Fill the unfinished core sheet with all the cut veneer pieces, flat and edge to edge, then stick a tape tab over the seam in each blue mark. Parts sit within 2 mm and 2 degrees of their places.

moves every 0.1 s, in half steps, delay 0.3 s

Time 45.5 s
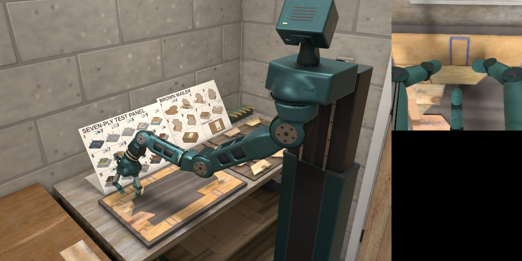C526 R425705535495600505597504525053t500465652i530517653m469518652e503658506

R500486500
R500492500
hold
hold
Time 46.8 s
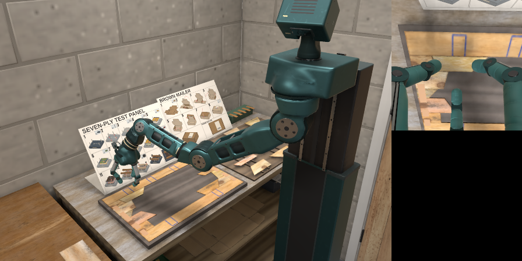C526 R425691535495600505597504525053t500465652i530517653m469518652e502648506

R500462500e500462500
R500460500e500460500
R500460500e501460498
R500462500e501460498
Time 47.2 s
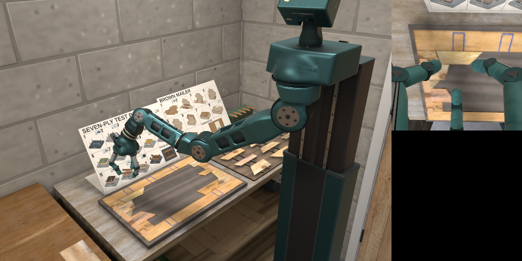C526 R425681535495600505597504525053t500465652i530517653m469518652e501640506

R500462500e501460498
R500464500e501462498
R500472500e501466498
Re501478498
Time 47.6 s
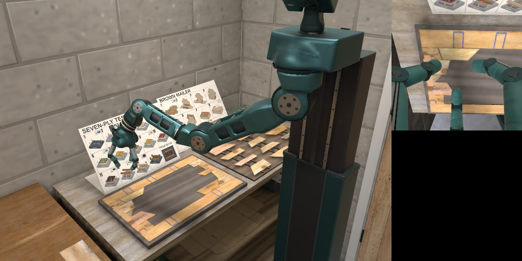C526 R425673535495600505597504525053t500465652i530517653m469518652e501631506

hold
hold
hold
hold
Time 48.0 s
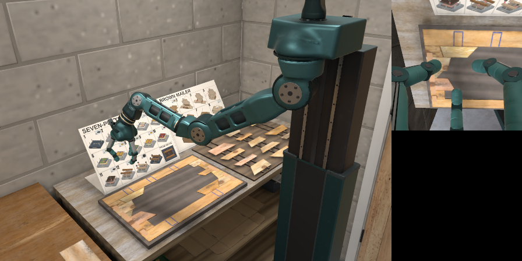C526 R425668535495600505597504525053t500465652i530517653m469518652e502626506

hold
B496500500
B487500500
B477500499
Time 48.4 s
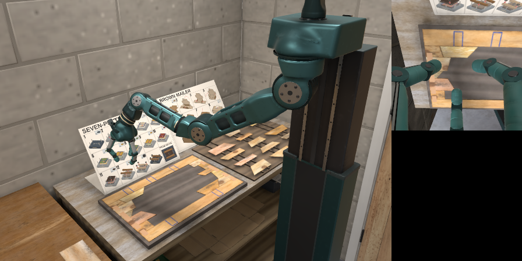C526 R425668535495600505597504525053t500465652i530517653m469518652e502626506

B468500499
B459500498
B451500498
B444500498
